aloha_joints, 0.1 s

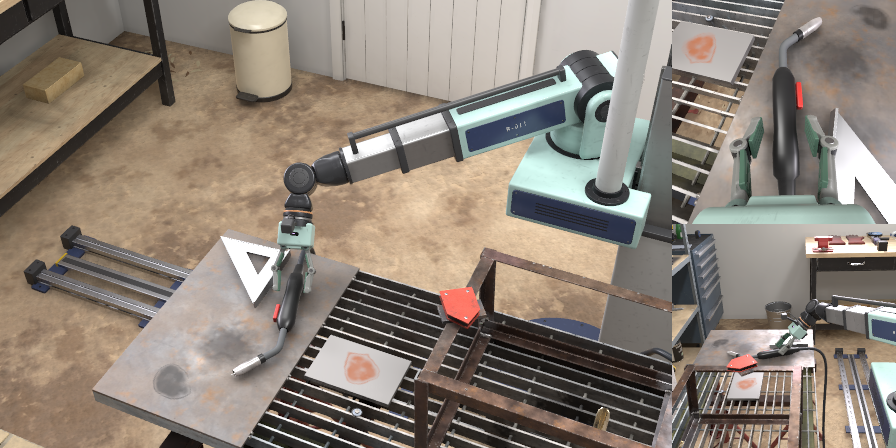R joints -36 78 97 92 47 -68 94, 511 532 847, -22 68 -69, 95 31 0, 54. Torso joints 653. Camera -246 1761 2235, 35 -68 -65, -90 -44 -4
[-0.634, 1.357, 0.097, 0.092, 0.825, -1.192, 1.637, 0.56, 0.653]

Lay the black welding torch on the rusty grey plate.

[-0.640, 1.330, 0.101, 0.095, 0.832, -1.172, 1.615, 0.56, 0.653]
